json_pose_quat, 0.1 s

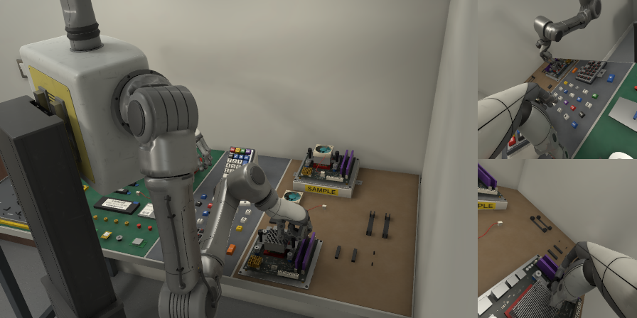R 383 -263 65, 2 0 -100, 66 -75 2, 1, tips 18 38 122, 19 62 123, 7 49 68, -11 46 61. L 378 193 133, 0 0 -100, -14 99 0, 104, tips 9 10 133, 25 -112 135, 7 -113 135, -11 -113 131. Base. Camera -306 -903 880, 54 67 -51, 75 -66 -7
{"right": {"position": [0.383, -0.263, 0.065], "rotation": [0.006, 0.935, 0.354, 0.008], "gripper": 0.001, "thumb": [0.018, 0.038, 0.122], "index": [0.019, 0.062, 0.123], "middle": [0.007, 0.049, 0.068], "ring": [-0.011, 0.046, 0.061]}, "left": {"position": [0.378, 0.193, 0.133], "rotation": [0.002, -0.070, 0.998, -0.002], "gripper": 0.104, "thumb": [0.009, 0.010, 0.133], "index": [0.025, -0.112, 0.135], "middle": [0.007, -0.113, 0.135], "ring": [-0.011, -0.113, 0.131]}, "base": [0.000, 0.000, 0.000]}

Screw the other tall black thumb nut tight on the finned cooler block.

{"right": {"position": [0.383, -0.261, 0.065], "rotation": [0.011, 0.989, 0.146, 0.001], "gripper": 0.000, "thumb": [0.017, 0.046, 0.119], "index": [0.020, 0.056, 0.120]}}
